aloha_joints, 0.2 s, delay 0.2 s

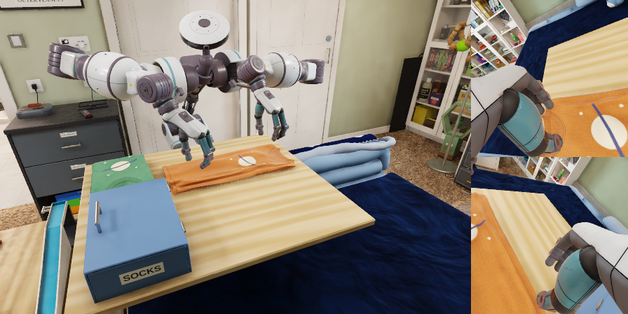R joints 0 116 36 103 106 -46 9, 764 -393 974, -1 2 -100, 94 35 0, 50, tips 21 23 153, 30 93 155, 6 93 155. L joints 131 23 -81 107 59 -99 90, 746 -74 972, 1 -4 -100, -99 -17 -1, 50, tips 21 -23 153, 30 -93 155, 6 -93 154. Torso joints 268. Base. Camera 1516 -761 1407, -73 50 -46, 58 82 -2
[2.290, 0.401, -1.408, 1.873, 1.037, -1.722, 1.563, 0.42, 0.021, -0.023, 0.153, 0.030, -0.093, 0.155, 0.006, -0.093, 0.154, 0.006, 2.026, 0.630, 1.800, 1.846, -0.798, 0.156, 0.42, 0.021, 0.023, 0.153, 0.030, 0.093, 0.155, 0.006, 0.093, 0.155, 0.268, 0.000, 0.000, 0.000]

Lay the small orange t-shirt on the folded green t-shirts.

[2.376, 0.333, -1.492, 1.898, 1.127, -1.822, 1.861, 0.42, 0.021, -0.023, 0.153, 0.031, -0.093, 0.154, 0.006, -0.093, 0.154, -0.138, 2.050, 0.776, 1.713, 2.103, -0.836, -0.261, 0.42, 0.021, 0.023, 0.154, 0.029, 0.093, 0.155, 0.006, 0.093, 0.154, 0.267, 0.000, 0.000, 0.000]
